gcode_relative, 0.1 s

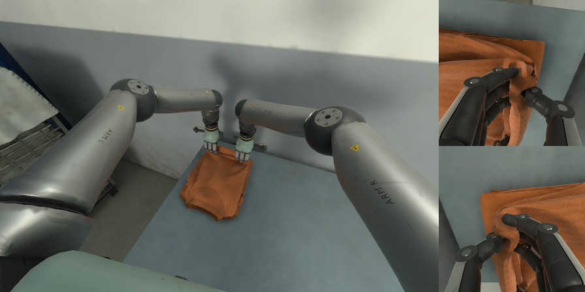R 655 6 100, 4 -1 -100, -98 18 -4, 3, tips 0 -11 144, 23 -4 143, 0 10 147, -23 0 146. L 683 165 102, 4 -2 -100, 99 -17 4, 5, tips 0 17 144, 23 0 145, 0 -6 147, -23 0 145. Base. Head 12 45. Camera 137 18 692, 69 15 -71, 21 -98 0

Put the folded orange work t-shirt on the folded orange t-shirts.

T1 G91 G1 X0.0 Y0.0 Z0.0 A0.0 B0.0 C0.0 S0.0
T2 G91 G1 X0.6 Y0.2 Z-0.3 A0.0 B0.0 C0.0 S0.0
